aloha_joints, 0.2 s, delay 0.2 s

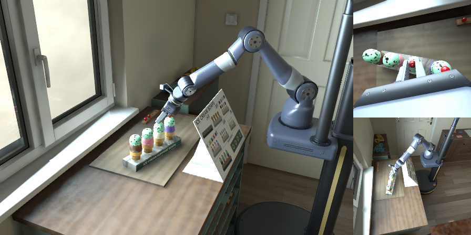R joints -31 54 68 -26 27 42, 654 308 184, 57 10 -82, 18 -98 0, 18. Torso joints 576. Base. Camera 26 1608 900, 34 -83 -44, -92 -39 2
[-0.547, 0.939, 1.186, -0.462, 0.479, 0.724, 0.17, 0.576, 0.000, 0.000, 0.000]

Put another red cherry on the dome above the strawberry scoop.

[-0.547, 0.939, 1.185, -0.462, 0.481, 0.724, 0.31, 0.575, 0.000, 0.000, 0.000]
